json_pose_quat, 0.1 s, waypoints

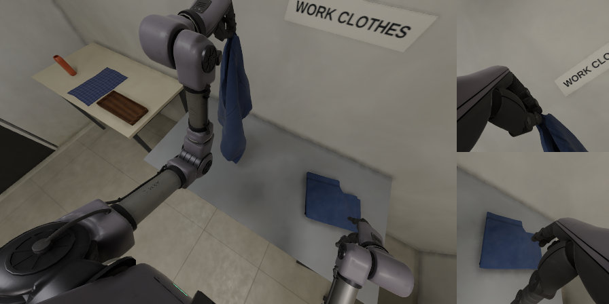R 440 -361 273, 0 0 -100, 97 -26 0, 96, tips 15 -12 123, 26 105 124, 5 106 125, -16 106 122, -40 102 103. L 632 279 717, 73 1 -68, -68 -2 -73, 0, tips 14 -38 123, 21 -50 126, 5 -49 125, -11 -47 122, -28 -49 109. Base. Head 31 63. Camera 214 33 935, 39 23 -89, 52 -85 0
{"right": {"position": [0.440, -0.361, 0.273], "rotation": [0.002, -0.792, -0.610, 0.000], "gripper": 0.096, "thumb": [0.015, -0.012, 0.123], "index": [0.026, 0.105, 0.124], "middle": [0.005, 0.106, 0.125], "ring": [-0.016, 0.106, 0.122], "little": [-0.040, 0.102, 0.103]}, "left": {"position": [0.632, 0.279, 0.717], "rotation": [0.283, -0.656, 0.642, -0.278], "gripper": 0.000, "thumb": [0.014, -0.038, 0.123], "index": [0.021, -0.050, 0.126], "middle": [0.005, -0.049, 0.125], "ring": [-0.011, -0.047, 0.122], "little": [-0.028, -0.049, 0.109]}, "base": [0.000, 0.000, 0.000], "head": [0.545, 1.101]}

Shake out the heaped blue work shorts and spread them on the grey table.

{"right": {"position": [0.440, -0.360, 0.273]}, "left": {"position": [0.637, 0.273, 0.741], "rotation": [0.275, -0.665, 0.640, -0.270], "thumb": [0.020, -0.074, 0.105], "index": [0.019, -0.026, 0.113], "middle": [0.005, -0.037, 0.119], "ring": [-0.010, -0.047, 0.122], "little": [-0.029, -0.048, 0.109]}, "base": [-0.001, 0.000, 0.000]}
